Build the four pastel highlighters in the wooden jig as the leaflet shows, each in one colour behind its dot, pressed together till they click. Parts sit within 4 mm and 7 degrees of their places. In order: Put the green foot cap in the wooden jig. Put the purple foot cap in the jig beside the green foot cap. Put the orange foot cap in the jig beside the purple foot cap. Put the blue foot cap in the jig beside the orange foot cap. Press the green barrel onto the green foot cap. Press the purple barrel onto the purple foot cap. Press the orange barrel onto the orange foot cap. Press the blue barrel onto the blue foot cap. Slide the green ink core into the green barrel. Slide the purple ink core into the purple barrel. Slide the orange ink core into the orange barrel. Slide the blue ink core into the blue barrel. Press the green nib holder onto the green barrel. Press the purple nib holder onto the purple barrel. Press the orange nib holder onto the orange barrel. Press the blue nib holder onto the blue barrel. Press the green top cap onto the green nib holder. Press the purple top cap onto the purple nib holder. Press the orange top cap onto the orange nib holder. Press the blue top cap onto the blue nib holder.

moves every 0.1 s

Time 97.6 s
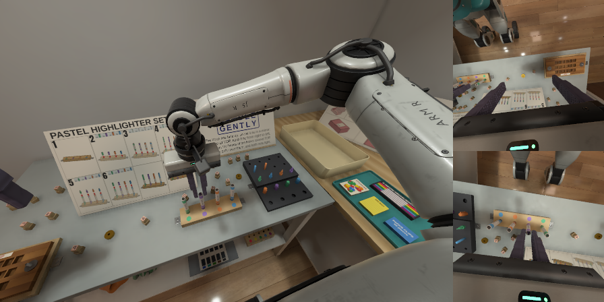C542 R475608313500600500405500469025e548522316 L397561273500600500406500467128e367519209 E481542

hold
hold
R501499501
R506494505
R514489510
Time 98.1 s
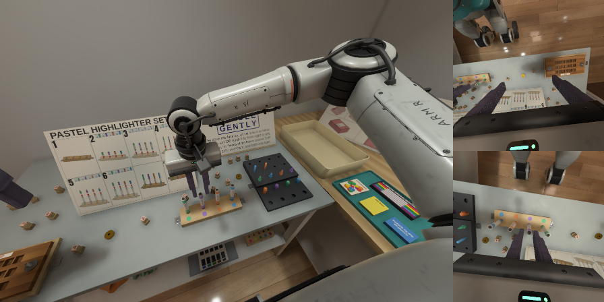C542 R477607314500600500405500469026e550521316 L397561273500600500406500467128e367519209 E481542

R526493517e526494499
R536499524
R540503528
R541506530
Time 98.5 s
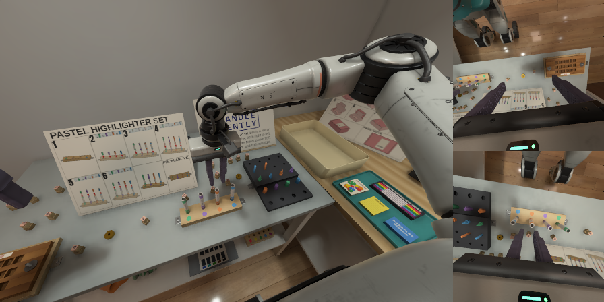C542 R491605324500600500405500469026e564521316 L397560273500600500406500467128e367519209 E481542

R542508530
R542508529
R541508529e529506493
R541509529e527505492
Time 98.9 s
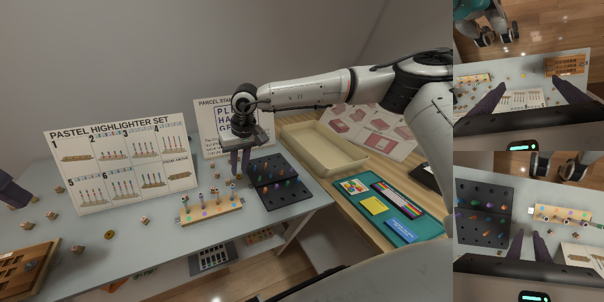C542 R509609337500600499405500469026e579525313 L397560273500600500406500467128e367519209 E481542

R541509529e525507492
R541510529e521508493
R540511528e518507493
R537511526
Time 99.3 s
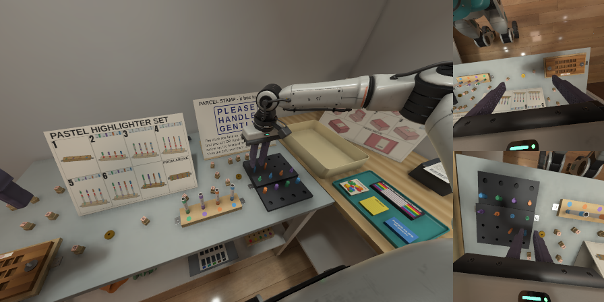C542 R527613350500600499405499469026e589528310 L397561273500600500406500467128e367519209 E481542

R530512521
R522513516
R512513509
R504512503
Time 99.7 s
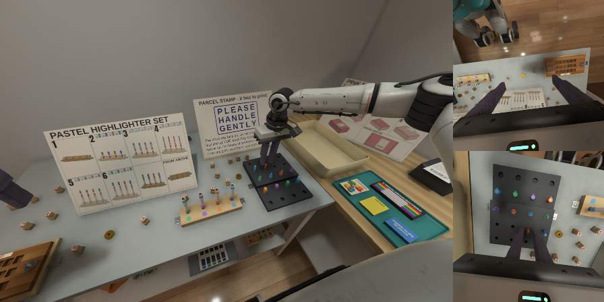C542 R537619357500600499405499469026e592532309 L397560273500600500406500467128e367519209 E481542

R500508501
hold
hold
hold
R500500499500500500474
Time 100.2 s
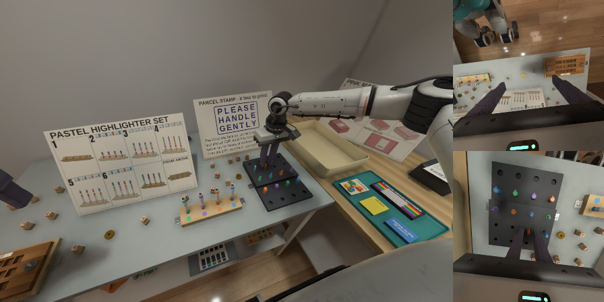C542 R538621357500600500405500469026e591532309 L397560273500600500406500467128e367519209 E481542

hold
R500500500
hold
hold
